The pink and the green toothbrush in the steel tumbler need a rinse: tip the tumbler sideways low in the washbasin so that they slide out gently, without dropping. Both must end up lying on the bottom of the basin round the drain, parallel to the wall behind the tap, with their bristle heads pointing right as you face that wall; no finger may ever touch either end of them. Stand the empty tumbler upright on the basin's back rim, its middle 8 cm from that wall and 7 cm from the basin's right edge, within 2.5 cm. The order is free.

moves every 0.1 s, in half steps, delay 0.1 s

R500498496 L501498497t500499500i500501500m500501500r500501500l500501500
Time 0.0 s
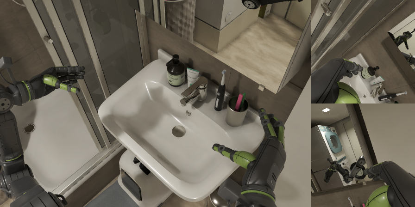C554 R539631325470541586583466544096t515488623i521606624m504606625r487607622l472604602e583662232 L434661392597524504511471405096t515512623i521394624m504394625r487393622l472396602e381712333

L510504498t500496501i500505501m500505500r500505500l500503502
L526514500502498499500t500495501i500507501r500505500
L546524502503496501500t500494501m500505500r500505500
L566536502503494501500t500497501i500501500m500501500r500504500l500504502
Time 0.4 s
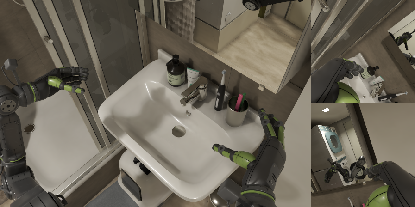C554 R539631325470541586583466544096t515488623i521606624m504606625r487607622l472604602e583661231 L439664393597524506513472405092t515507624i521401625m504399625r488398622l472398604e382714332

L579544501503492501500t500490502i500504501m500502500
L587546499503490501500t500499500i500501500m500501500
L591544498503490503500t500492501i500504501m500503500
L592544497503488503500t500486501i500508501m500505500
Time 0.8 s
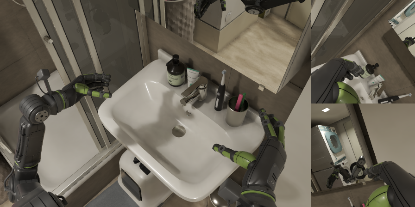C554 R540631325470541586583466544096t515488623i521606624m504606625r487607622l472604602e583661231 L458675394596525513520474406084t515501625i521404626m504401625r488401622l472402605e385718330

L593542494503486503500t500481501i500510501m500506500
L593540492503486503500t500508498i500496499m500499500
L594538490505484502500t500515498m500497500
L595538487504484505500m500497500
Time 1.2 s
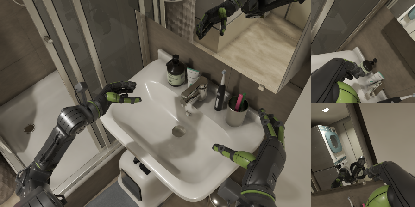C554 R539631325470541586583466544096t515488623i521606624m504606625r487607622l472604602e583661232 L478685394593527524530477408080t515498625i521405626m504403625r488401622l472402605e393721334

L595538487505482507500
L596538489505482507500
L597538486505482507500
L598536484505480507500
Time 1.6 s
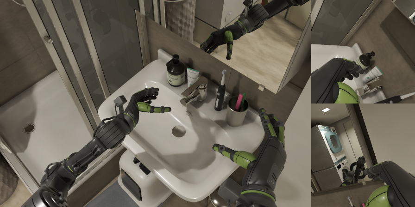C554 R540631325470541586583466544096t515488623i521606624m504606625r487607622l472604602e583661232 L499694393588530537544481412087t515504625i521402625m504402625r488401622l472402605e414727338

L598534484505478507500e616522491
L598534484506476508500e612512486
L598536484506476508500e611506480
L598534484506476508500e611500476
